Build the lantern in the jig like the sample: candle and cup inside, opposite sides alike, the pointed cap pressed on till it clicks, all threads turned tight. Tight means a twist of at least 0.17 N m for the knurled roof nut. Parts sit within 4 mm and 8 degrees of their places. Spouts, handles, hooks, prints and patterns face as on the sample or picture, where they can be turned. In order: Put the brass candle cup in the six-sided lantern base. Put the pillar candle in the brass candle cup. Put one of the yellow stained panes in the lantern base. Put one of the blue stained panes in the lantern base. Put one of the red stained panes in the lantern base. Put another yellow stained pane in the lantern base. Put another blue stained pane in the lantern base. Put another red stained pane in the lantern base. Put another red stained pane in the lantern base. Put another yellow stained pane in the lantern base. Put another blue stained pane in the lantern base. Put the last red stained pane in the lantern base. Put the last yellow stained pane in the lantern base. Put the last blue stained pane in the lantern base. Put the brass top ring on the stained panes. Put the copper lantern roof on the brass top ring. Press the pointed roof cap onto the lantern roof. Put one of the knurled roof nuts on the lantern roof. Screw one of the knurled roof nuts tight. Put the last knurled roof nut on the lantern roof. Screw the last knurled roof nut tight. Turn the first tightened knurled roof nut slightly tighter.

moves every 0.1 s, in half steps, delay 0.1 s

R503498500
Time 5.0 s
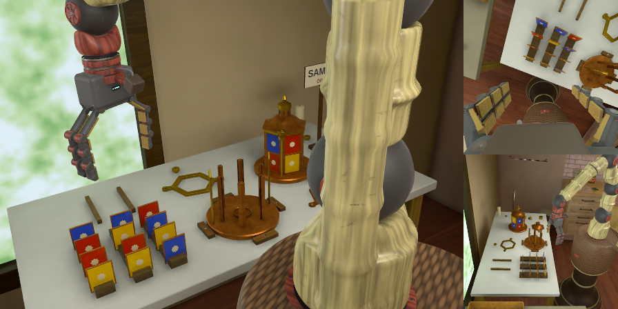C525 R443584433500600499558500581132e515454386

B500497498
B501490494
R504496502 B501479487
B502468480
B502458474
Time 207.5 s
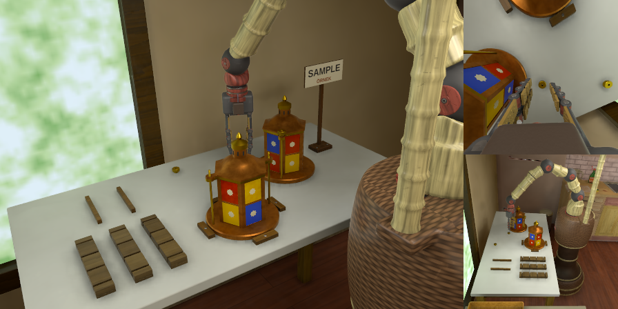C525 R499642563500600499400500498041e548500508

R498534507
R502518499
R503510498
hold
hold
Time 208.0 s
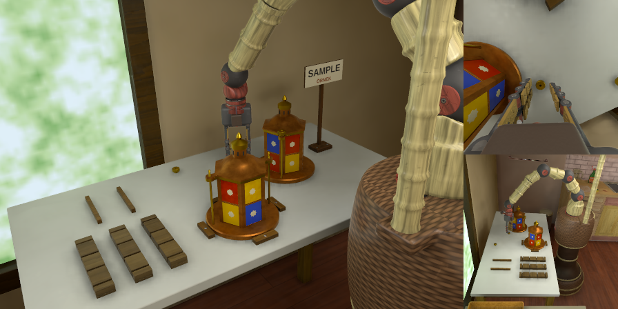C525 R498649565500600500400500499041e546504510

hold
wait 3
R502508503
R504520505500502500475
R504524502
R503518500500500500500
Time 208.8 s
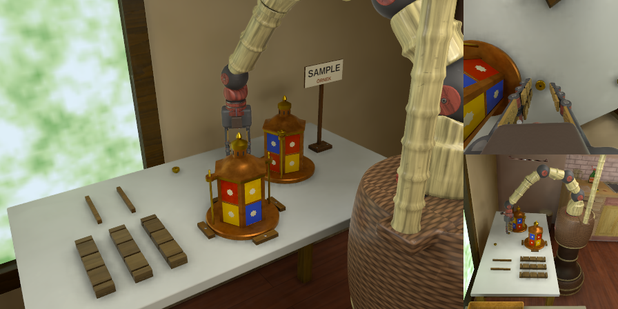C525 R498653566500600500400500500041e545506511

hold
hold
hold
hold
hold
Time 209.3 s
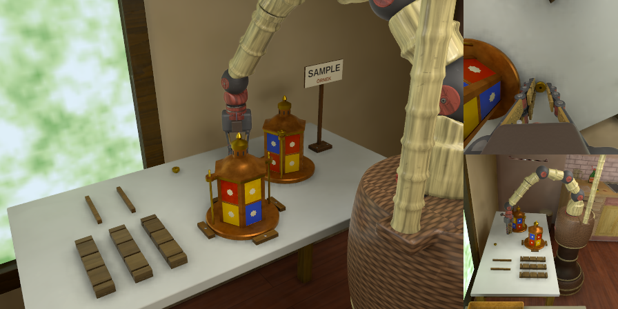C525 R498654566500600500400500500023e545507511

hold
R502498499500500500493
R502496499500500500504
R502492499
R503482498
R506460491
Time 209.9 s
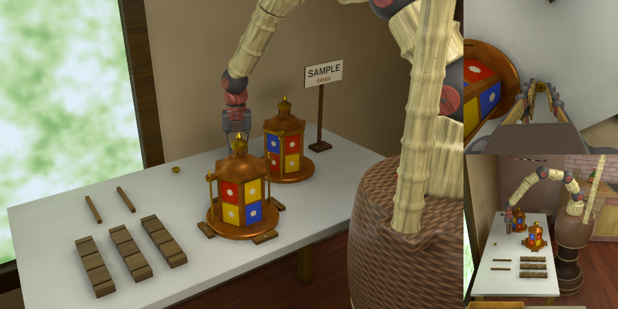C525 R498653566500600500400500500022e545506511

R510436480500498500500
R517416460500492500500
R523408440500488500500
R528408427500482500500
R528412421499478498500
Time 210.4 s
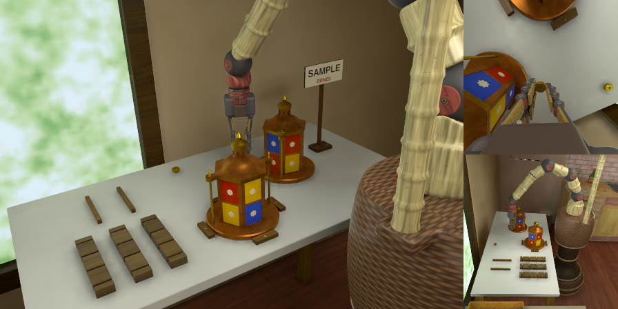C525 R502634555499600501400499492022e552489499

R529414418496470498500
R531418417496466498500
R532420416497464500500
R533422413499462498500
R533422410499464498500
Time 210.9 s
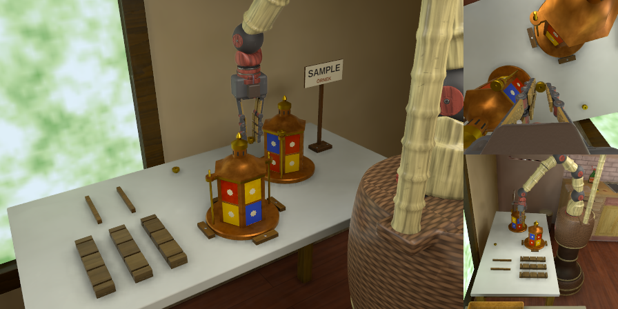C525 R509614534499600501407500464022e564471481

R533426408499466498500
R533432408497470500500
R535440409496474498500
R530456420496480498500
R524474435499486498500
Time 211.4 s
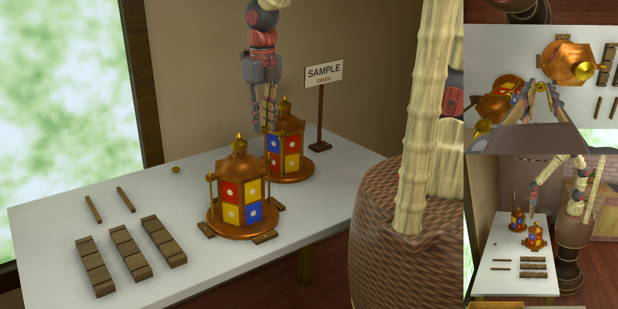C525 R518598510500600501419500441022e579459462

R514498459497492500500
R508512481
hold
R504502499500500500500
R503496498
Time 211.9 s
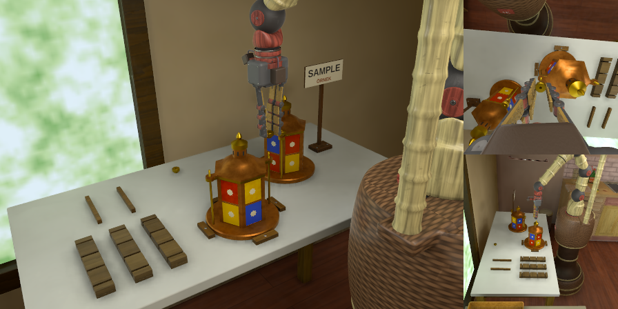C525 R519600506500600500420500440022e580459460

hold
hold
hold
hold
hold
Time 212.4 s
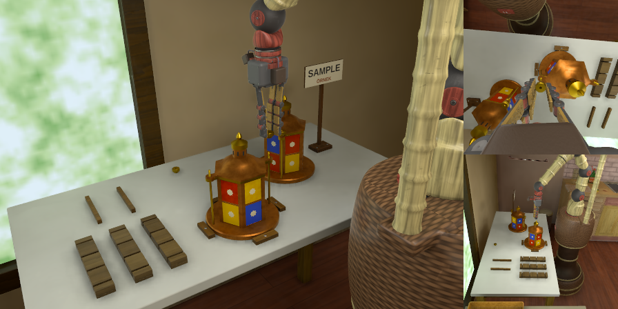C525 R519600506500600500420500440022e580459460

hold
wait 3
R502508499
R503520498
R503534498
R502538499
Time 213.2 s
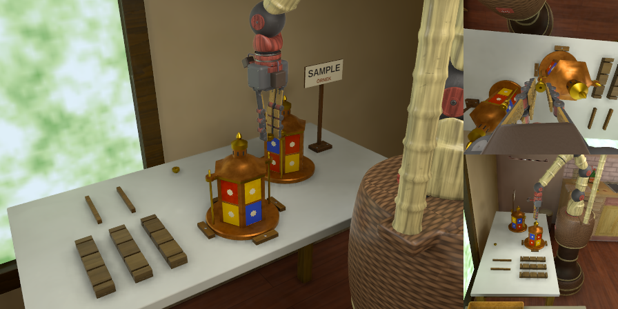C525 R519604506500600500420500440022e578460461

R502534499
R502524499
R503520498
R503518498
R503516498
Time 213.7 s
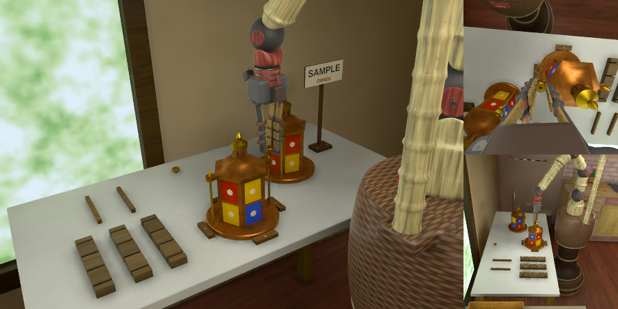C525 R519611506500600500420500440022e574463464

R502512499
R503506500
hold
hold
R503496498
hold
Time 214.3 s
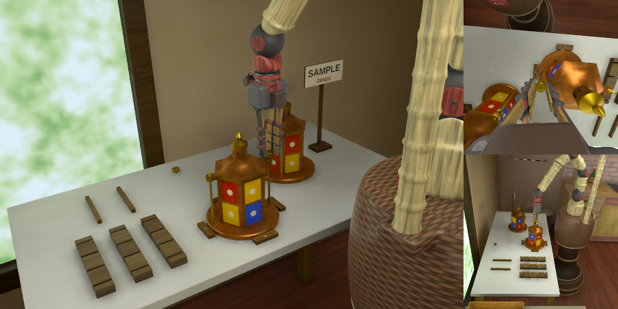C525 R519613506500600500420500440022e573464465

hold
R503496498500544500500
R502496499501590502500
R502496499500616503500
R502496499500618503500
R502496499498618501500
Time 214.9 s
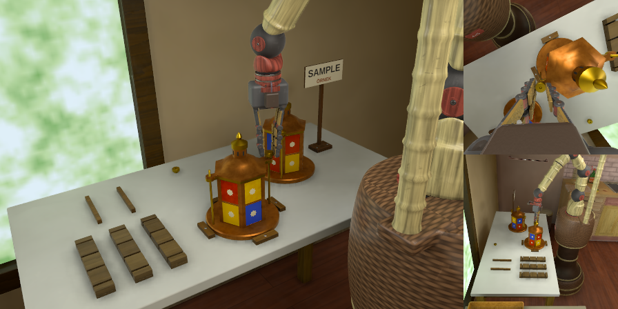C525 R519613506500600500400500505022e573463465

R502496499498618501500
R502496499498618501500
R502496499500618503500
R502496499500618503500
R502496499500618503500
